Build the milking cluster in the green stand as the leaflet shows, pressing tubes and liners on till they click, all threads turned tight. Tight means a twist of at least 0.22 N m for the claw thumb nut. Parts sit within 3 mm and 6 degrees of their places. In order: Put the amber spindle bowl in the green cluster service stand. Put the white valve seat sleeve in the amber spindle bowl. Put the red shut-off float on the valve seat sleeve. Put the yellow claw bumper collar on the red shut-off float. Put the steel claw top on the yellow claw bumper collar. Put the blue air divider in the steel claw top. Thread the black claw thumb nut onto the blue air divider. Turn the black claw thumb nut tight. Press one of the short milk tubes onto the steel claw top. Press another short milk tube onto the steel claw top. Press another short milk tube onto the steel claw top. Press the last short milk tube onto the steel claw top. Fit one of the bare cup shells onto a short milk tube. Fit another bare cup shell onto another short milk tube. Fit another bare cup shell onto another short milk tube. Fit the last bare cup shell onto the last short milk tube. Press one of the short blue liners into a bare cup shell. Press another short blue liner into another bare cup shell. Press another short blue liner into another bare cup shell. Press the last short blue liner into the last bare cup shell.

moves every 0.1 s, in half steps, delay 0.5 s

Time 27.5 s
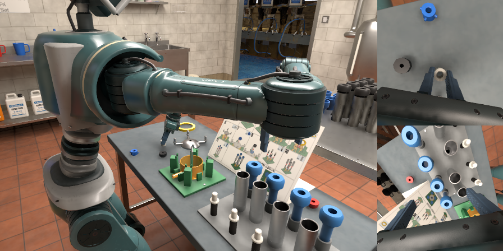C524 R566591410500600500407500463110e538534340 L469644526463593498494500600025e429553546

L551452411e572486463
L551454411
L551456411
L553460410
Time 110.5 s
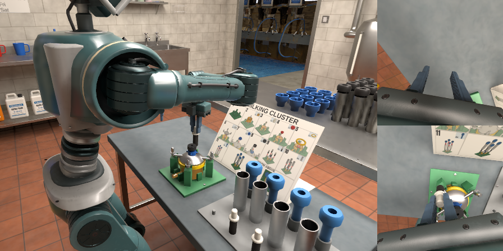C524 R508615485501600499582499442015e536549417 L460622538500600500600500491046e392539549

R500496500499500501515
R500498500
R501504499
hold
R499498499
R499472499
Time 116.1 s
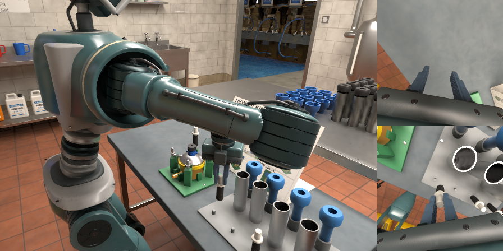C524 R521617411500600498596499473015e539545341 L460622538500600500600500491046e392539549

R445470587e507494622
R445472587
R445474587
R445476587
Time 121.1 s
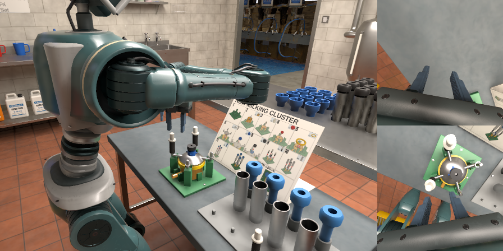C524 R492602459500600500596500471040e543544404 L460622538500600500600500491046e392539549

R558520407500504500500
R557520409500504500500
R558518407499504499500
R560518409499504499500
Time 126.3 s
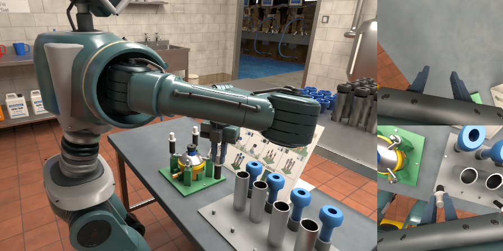C524 R522609426500600498590499457015e546543360 L460622538500600500600500491046e392539549

R507506572
R507518546
R505516520
hold
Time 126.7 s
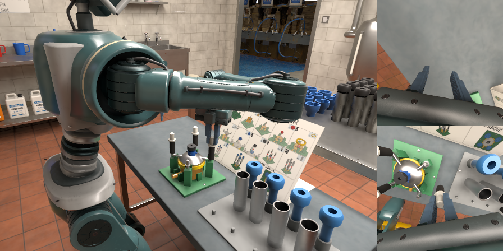C524 R520605445500600498590499457015e548542377 L460622538500600500600500491046e392539549

hold
hold
hold
R500510500
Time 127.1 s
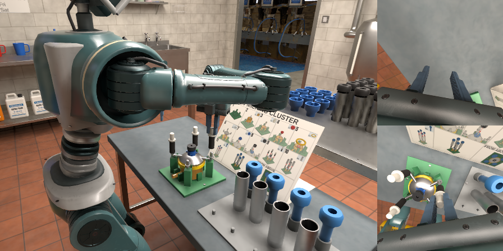C524 R522606462500600498590499457015e546544393 L460622538500600500600500491046e392539549

R500522500
R500526500
R501522499
R500520500
R500520500
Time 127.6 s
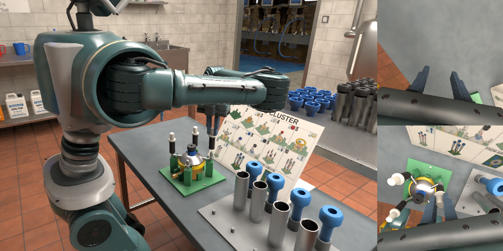C524 R522607462501600498590499457015e546544393 L460622538500600500600500491046e392539549

R500520500
R500520500
R499520499
R499520499
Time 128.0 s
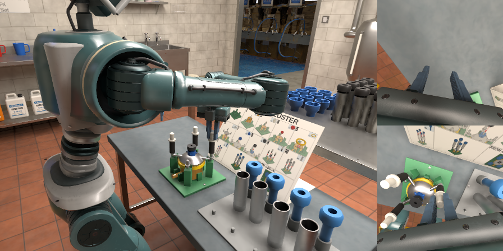C524 R522611462501600498590499457015e546546393 L460622538500600500600500491046e392539549

R499528499
R499534499
hold
hold
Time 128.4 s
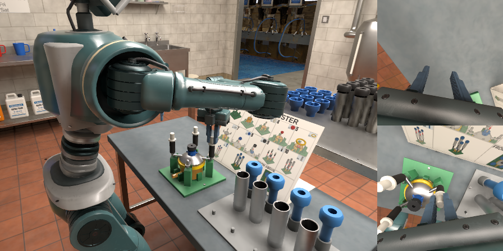C524 R523615462501600498590498457015e546548393 L460622538500600500600500491046e392538549

R496520498
R496508498
R499500499
R499496499
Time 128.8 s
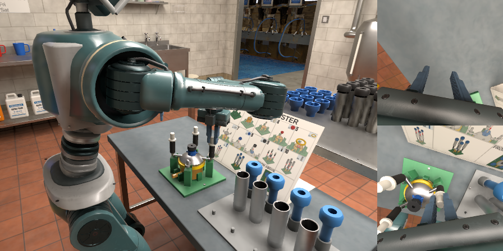C524 R523615462501600499590499457015e546548393 L460622538500600500600500491046e392538549

R499494499
hold
hold
R499498499499500501515
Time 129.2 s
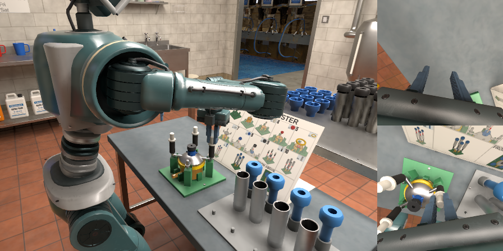C524 R522615462501600498590498457015e546548393 L460622538500600500600500491046e392539549

R500502500
hold
R500498500500500503512
R499472499e503482497
R502446493e506464492
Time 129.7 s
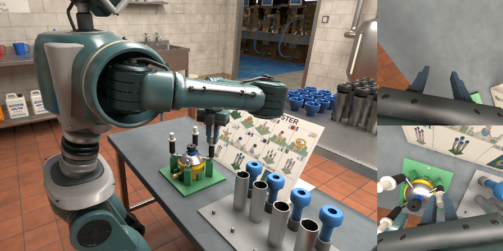C524 R522615462501600498590498457015e546548393 L460622538500600500600500491046e392539549

R512438466e510464464
R524446434
R530470409
R533492398
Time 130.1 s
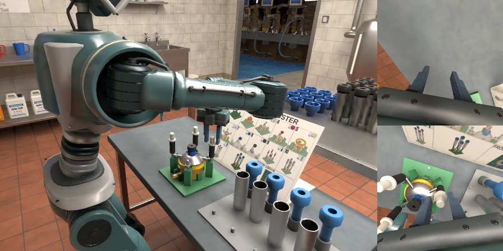C524 R522614462500600498590499457040e546547393 L460622538500600500600500491046e392539549

R533506395
R536510395
R535516396
R535518396
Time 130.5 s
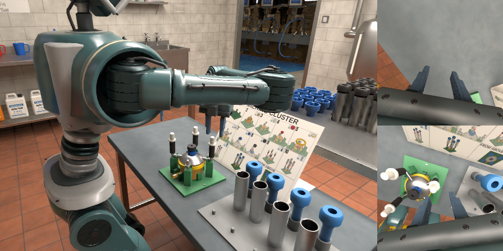C524 R525603455500600498590499457040e548541385 L460622538500600500600500491046e392539549

R533518398
R533518398
R535520396
R535520396
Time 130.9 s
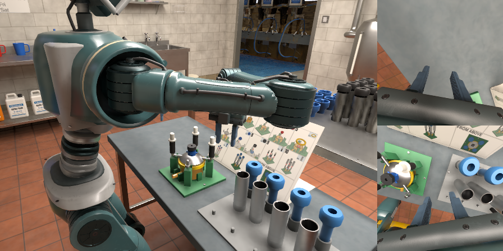C524 R533603431500600498590500457040e545541355 L460622538500600500600500491046e392539549

R535518396
R535518396
R536520398
R535522399
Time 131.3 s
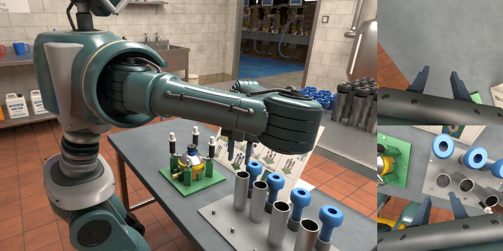C524 R538606412499600498590500457040e537541338 L460622538500600500600500491046e392539549

R535526399
R535530399
R532540405e458498473 Le499500499
R528548413
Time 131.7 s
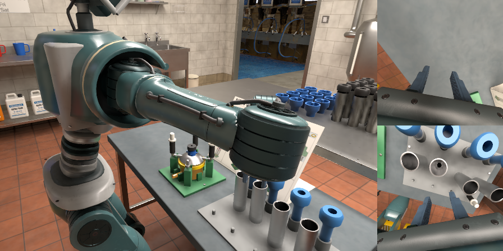C524 R546611387498600498590501457040e520539318 L460622538500600500600500491046e392539549

R520548440
R511540465
R505524487500500497500
hold
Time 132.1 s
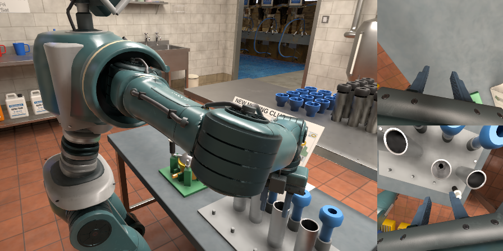C524 R552616369498600498590501457040e512537312 L460622538500600500600500491046e392539549

hold
hold
hold
R501520501500500500489
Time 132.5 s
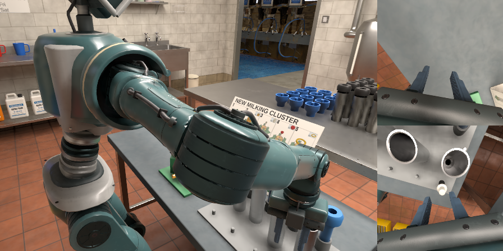C524 R557625355498600499590502457040e509538310 L460622538500600500600500491046e392539549

R503540500
R501552499499500501500
R500550500
R500536500
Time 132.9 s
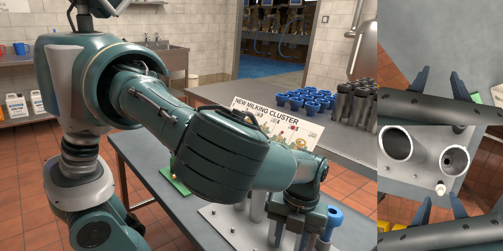C524 R557626355499600499590501457040e508538310 L460622538500600500600500491046e392539549

R500518500500500500471
R500508500
hold
hold
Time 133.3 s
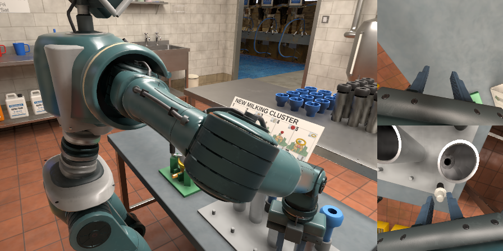C524 R557635355498600498590501457029e512539311 L460622538500600500600500491046e392539549

hold
hold
R500500500
R500484500
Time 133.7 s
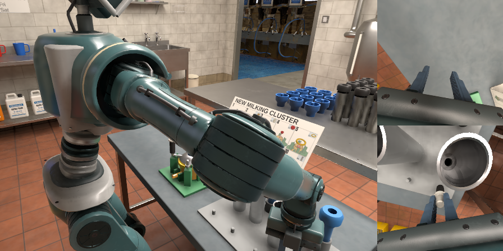C524 R557638355498600498590501457015e514540313 L460622538500600500600500491046e392539549

R497462503
R488442517
R478434535500498500500
R465440557500496500500
R454450573501494501500
R446460586501494501500
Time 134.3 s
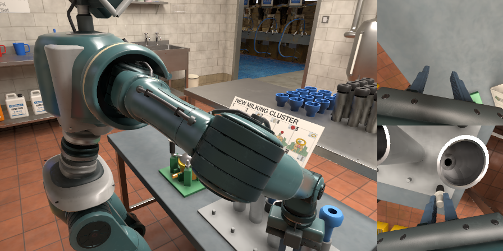C524 R557635355498600498590501457015e512539312 L460622538500600500600500491046e392539549

R443466589500496500500
R442472590500496500500
R443476589500496500500e551508537
R443478589501496501500e559504549 Le504492502
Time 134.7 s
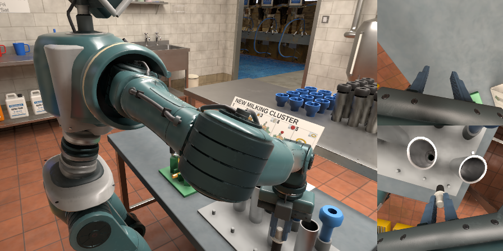C524 R550622366499600498591501460015e510538311 L460622538500600500600500491046e392539549

R442478590501494501500e565506557
R440478591e568506570
R440478588500496500500e568508582
R442478587500496500500
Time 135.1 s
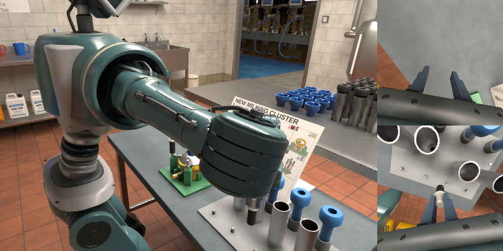C524 R540616382499600498593500462015e516540314 L460622538500600500600500491046e392539549

R442480590500496500500
R443478591501496501500
R442480590501496501500
R442482590500494500500e537502627
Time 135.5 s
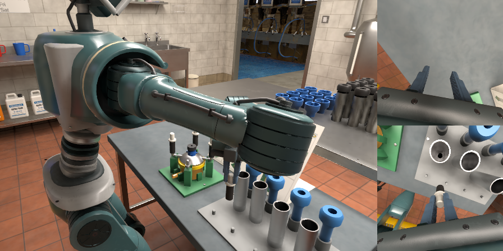C524 R528611401500600498594500465015e529541326 L460622538499600500600500491046e392539549

R440484591500494500500e527496631
R443486591
R446492586501496501500
R458502566501496501500
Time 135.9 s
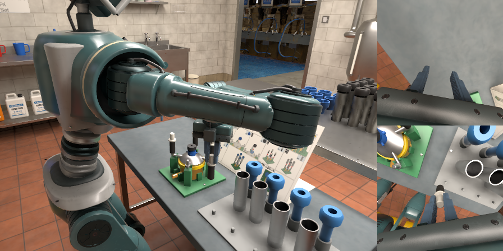C524 R516607420500600498595499468015e542543348 L460622538500600500600500491046e392538549

R470512544501496501500
R487510521
R496504507
R500500500
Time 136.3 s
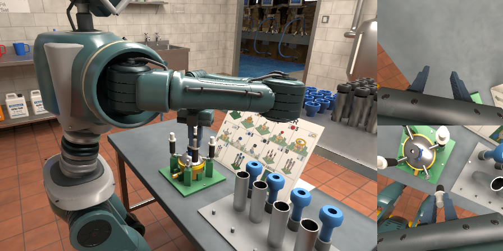C524 R503604441501600498596499472015e548543382 L460622538500600500600500491046e392538549

hold
R501502499
R501512499499500499500
R504522499
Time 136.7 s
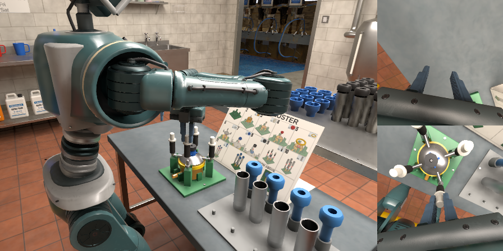C524 R499606447500600499596499473015e547545390 L460622538500600500600500491046e392538549

R503524500
R501522499
R500522500
R500520500501500499500
R500520500
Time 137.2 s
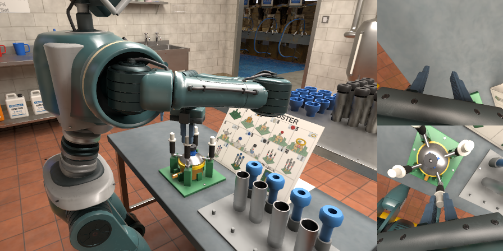C524 R500608447501600498596499473015e546546390 L460622538500600500600500491046e392538549

R500520500
R500520500
R500522500
R500530500
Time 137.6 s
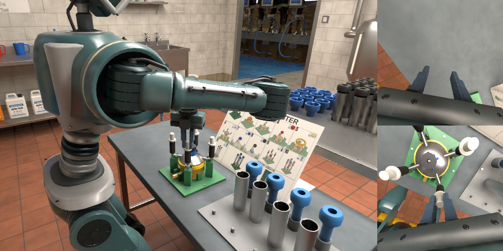C524 R500612447501600498596499473015e546548390 L460622538500600500600500491046e392538549

R500536500
R500536500
R500534500
R501520499
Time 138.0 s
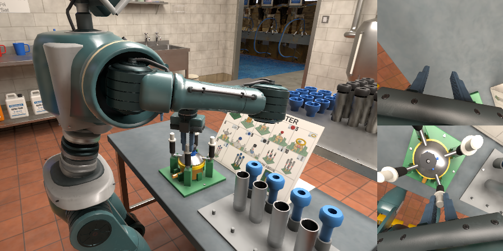C524 R500614447502600499596498474015e546550390 L460622538500600500600500491046e392538549

R501508499
R500500500
R499496499
R499494499
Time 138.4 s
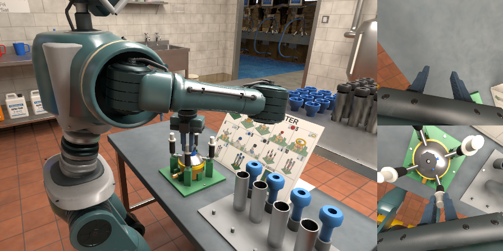C524 R500615447502600499596498474015e546550390 L460622538500600500600500491046e392538549

hold
hold
R499498499500500500515
R499500499
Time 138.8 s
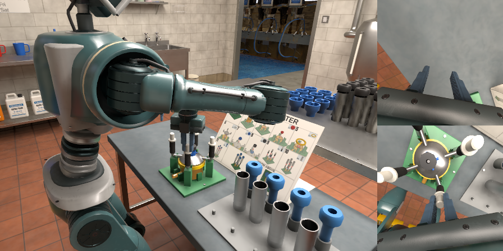C524 R500615447501600499596499473015e546550390 L460622538499600500600500491046e392539549

hold
R500498500
R501476501
R506450497500500500535
R530446480500496500500e508462465
R558456462500494500500e512462425
